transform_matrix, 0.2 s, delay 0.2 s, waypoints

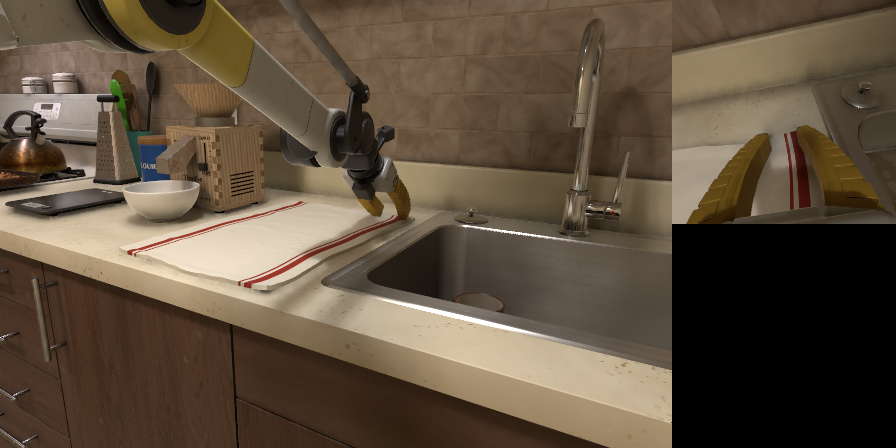R 666 738 925, 51 55 -66, 73 -69 0, 40. Camera 330 -176 1152, 22 94 -25, 97 -23 0
matrix: 0.457 0.727 0.512 0.666 0.481 -0.687 0.545 0.738 0.748 -0.003 -0.663 0.925; gripper: 0.040

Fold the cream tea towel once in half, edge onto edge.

matrix: 0.459 0.727 0.511 0.666 0.482 -0.687 0.544 0.739 0.746 -0.004 -0.665 0.924; gripper: 0.031
